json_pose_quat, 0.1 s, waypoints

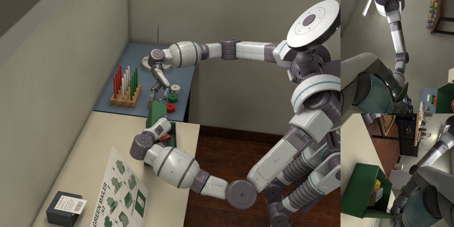R 779 -172 983, 44 75 -49, -87 50 -1, 1, tips 21 47 152, 29 64 154, 6 73 154. L 737 79 1024, 21 -85 -49, 73 47 -49, 12, tips 27 -43 151, 29 -79 155, 6 -72 153. Base. Camera 635 1609 2243, 3 -80 -60, -100 -6 3
{"right": {"position": [0.779, -0.172, 0.983], "rotation": [0.438, -0.435, 0.747, 0.249], "gripper": 0.001, "thumb": [0.021, 0.047, 0.152], "index": [0.029, 0.064, 0.154], "middle": [0.006, 0.073, 0.154]}, "left": {"position": [0.737, 0.079, 1.024], "rotation": [0.289, 0.306, 0.806, -0.416], "gripper": 0.012, "thumb": [0.027, -0.043, 0.151], "index": [0.029, -0.079, 0.155], "middle": [0.006, -0.072, 0.153]}, "base": [0.000, 0.000, 0.000]}

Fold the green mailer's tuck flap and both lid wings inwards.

{"right": {"position": [0.779, -0.171, 0.983], "rotation": [0.436, -0.431, 0.751, 0.246], "gripper": 0.000, "thumb": [0.024, 0.062, 0.147], "index": [0.029, 0.056, 0.150], "middle": [0.006, 0.068, 0.152]}, "left": {"position": [0.734, 0.072, 1.030], "rotation": [0.246, 0.228, 0.834, -0.438], "gripper": 0.014, "thumb": [0.027, -0.043, 0.150], "index": [0.029, -0.082, 0.155], "middle": [0.006, -0.074, 0.153]}}
